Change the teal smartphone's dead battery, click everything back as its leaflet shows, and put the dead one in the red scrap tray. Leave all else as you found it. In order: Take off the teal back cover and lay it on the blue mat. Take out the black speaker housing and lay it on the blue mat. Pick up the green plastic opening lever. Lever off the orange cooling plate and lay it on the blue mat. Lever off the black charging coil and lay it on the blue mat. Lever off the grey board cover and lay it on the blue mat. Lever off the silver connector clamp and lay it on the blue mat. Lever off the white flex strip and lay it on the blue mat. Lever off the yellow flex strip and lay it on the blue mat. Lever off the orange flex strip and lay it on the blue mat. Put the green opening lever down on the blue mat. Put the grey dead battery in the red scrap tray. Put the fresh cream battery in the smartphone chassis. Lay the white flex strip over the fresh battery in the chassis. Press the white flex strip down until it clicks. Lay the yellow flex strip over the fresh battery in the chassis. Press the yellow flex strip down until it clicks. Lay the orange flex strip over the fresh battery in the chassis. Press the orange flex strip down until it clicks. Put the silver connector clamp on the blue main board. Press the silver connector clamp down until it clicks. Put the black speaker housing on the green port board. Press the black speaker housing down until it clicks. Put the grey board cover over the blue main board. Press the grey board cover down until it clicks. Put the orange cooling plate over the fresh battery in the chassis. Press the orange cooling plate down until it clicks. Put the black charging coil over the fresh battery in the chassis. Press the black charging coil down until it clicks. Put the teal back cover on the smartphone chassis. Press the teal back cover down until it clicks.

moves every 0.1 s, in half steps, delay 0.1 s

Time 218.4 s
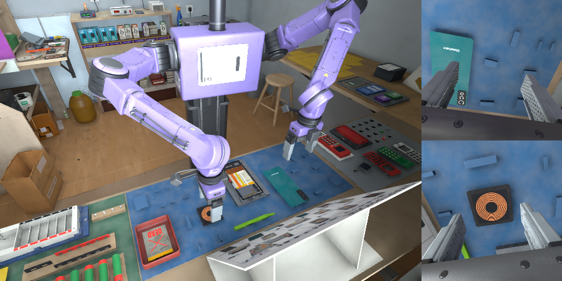C539 R498646354500600500462500592077e431564397 L574636401500600500591500540088e605530461

hold
R500508500
R500516500
R500530500
R500538500
R500538500500502500500
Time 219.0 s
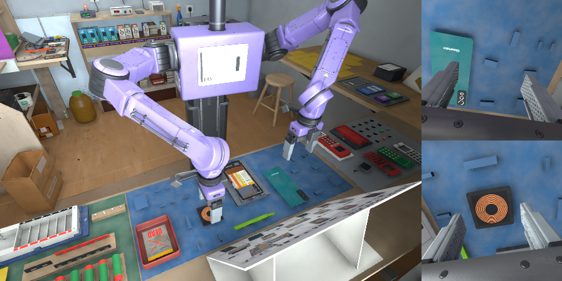C539 R498648354500600500462500592077e431566396 L574636402500600500591500540088e605530461

R500534500
R500522500
R500514500
R500508500
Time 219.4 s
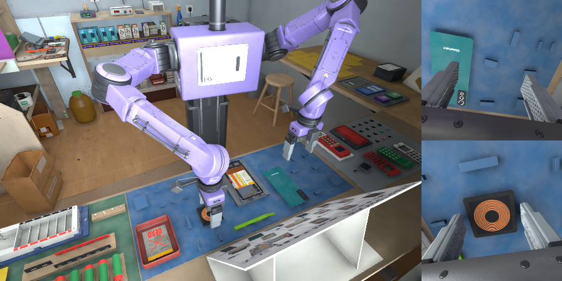C539 R498653353500600500462500593077e432568396 L574636401500600500591500540088e605530461

hold
hold
R502500501500500500484
hold
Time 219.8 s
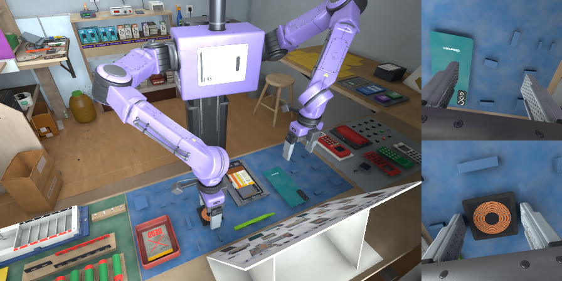C539 R498654353500600500463500593077e432569396 L574636401500600500591500540088e605530461

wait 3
R500500500500500500495
hold
hold
R500496500
R500490500
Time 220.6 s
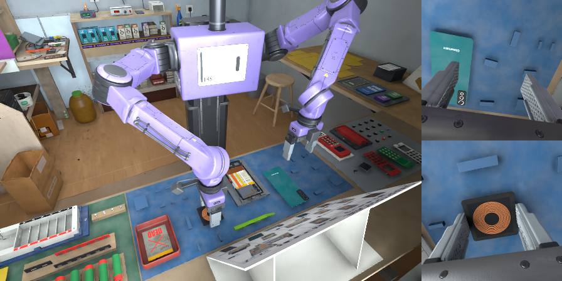C539 R498654354500600500463500593065e432569396 L574636401500600500591500540088e605530461

R499476502
R503464507
R516456521500498500500
R531456537
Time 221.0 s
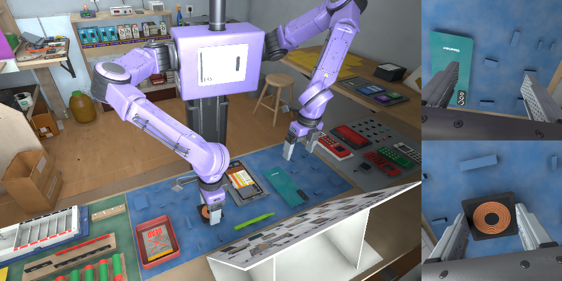C539 R498651354500600500463500593065e432567396 L574636401500600500591500540088e605530461

R554468562
R569480583500498500500
R581490599500496500500
R586496605
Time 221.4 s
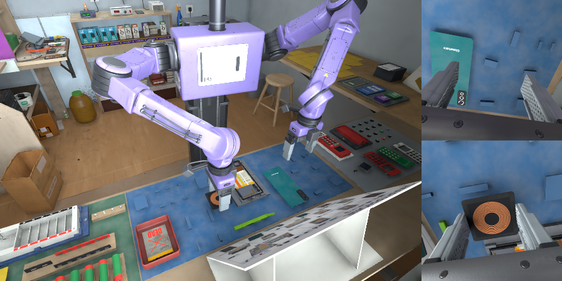C539 R506646363500600499462500592065e433564396 L574636401500600500591500540088e605530461

R586498605501496498500
R584500601
R570506586
R553512567500498500500
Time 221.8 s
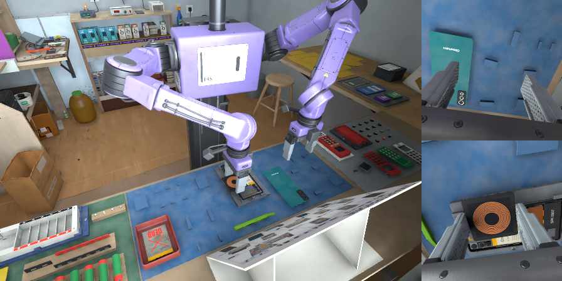C539 R521645381500600499460501592065e443563395 L574636402500600500591500540088e605530461

R533514543500498500500
R517514522
R507510509
hold
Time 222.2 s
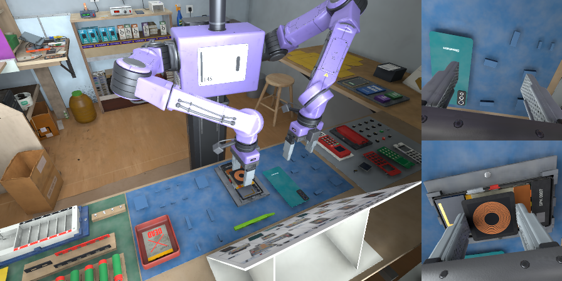C539 R525647386500600499459501591065e446564395 L574636402500600500591500540088e605530461

hold
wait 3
R498502499
R498504499500502500500
R498508499
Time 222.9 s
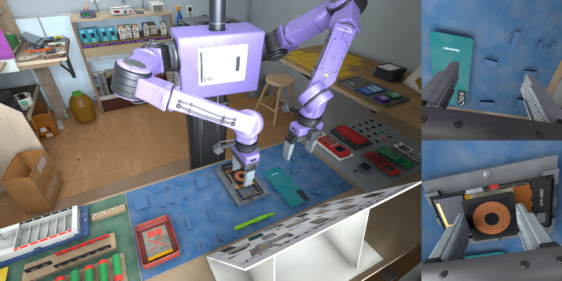C539 R525648386500600499459500591065e446564395 L574636401500600500591500540088e605530461

R500510500
R500510500
R500508500
R500506500500500500510
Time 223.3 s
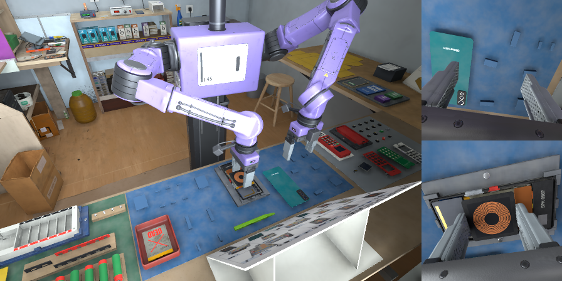C539 R525649386500600500460500592065e446565395 L574636401500600500591500540088e605530461

R500504500500500500506
hold
hold
hold
hold
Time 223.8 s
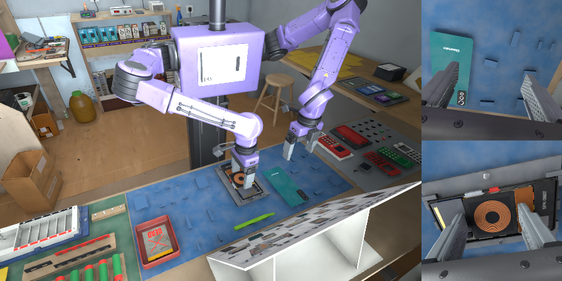C539 R525650386500600499460500592071e447566395 L574636401500600500591500540088e605530461

hold
R499498502
R499496502
R500494500
R500492500500500500492
hold
R500496500500500500475
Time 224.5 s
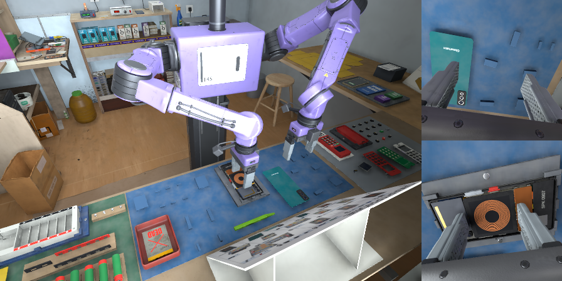C539 R525649386500600499460500592063e446565395 L574636401500600500591500540088e605530461

hold
R500500500500498500487
R500502500
R500506500
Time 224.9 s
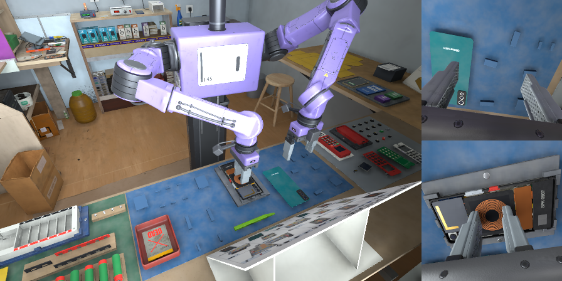C539 R525649386500600500460500591031e446565395 L574636401500600500591500540088e605530461

R499510502
R500512500
R500512500
R500512500
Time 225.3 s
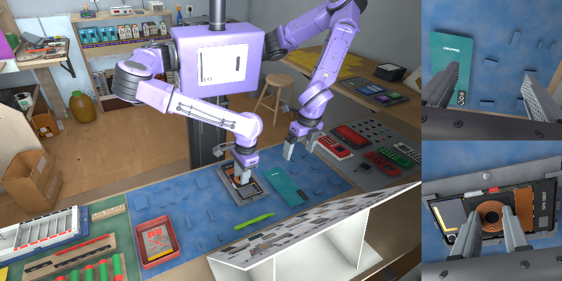C539 R525650386500600500459500591031e447565395 L574636402500600500591500540088e605530461

R500514500
R500516500
hold
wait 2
R500510500
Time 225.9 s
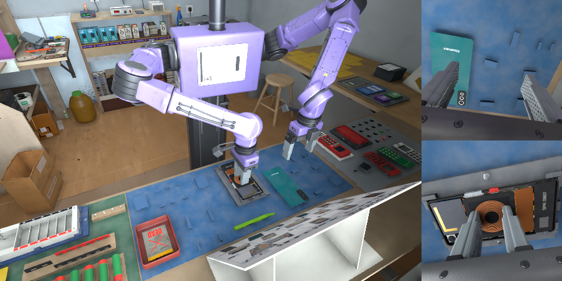C539 R525650386500600499459501591031e447566395 L574636402500600500591500540088e605530461

R500506500
R500490500
R497472501
R487452495
R469436489500500500507
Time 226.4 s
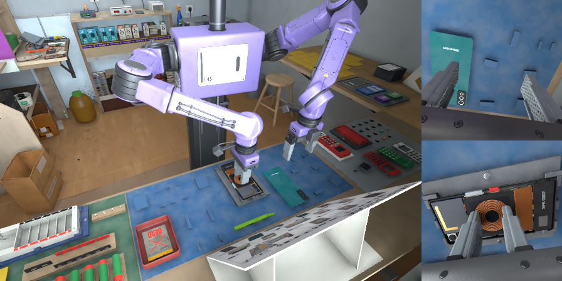C539 R524647386500600500459500591031e446564395 L574636401500600500591500540088e605530461

R442440477e442456512
R416446466500500500512e421462516 L497500501
R394456455 L489504496
R383460451502500501507 L478508489
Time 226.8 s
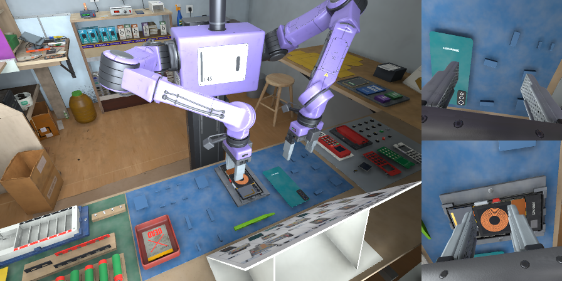C539 R516639382500600499459501591045e439559396 L574636402500600500591500540088e605530461

R376464447 L457514482
R375466449502500501506 L439520473
R377466448 L424526467e451520445
R384468452 L421528465e449524444
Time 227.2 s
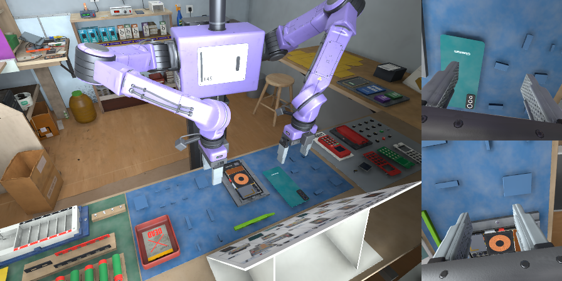C539 R497634374500600500459500591058e423556401 L568638399500600500591500541088e602531457

R405474460 L431524471
R429480471 L450518479
R457488482 L469510489
R479494492499500502503
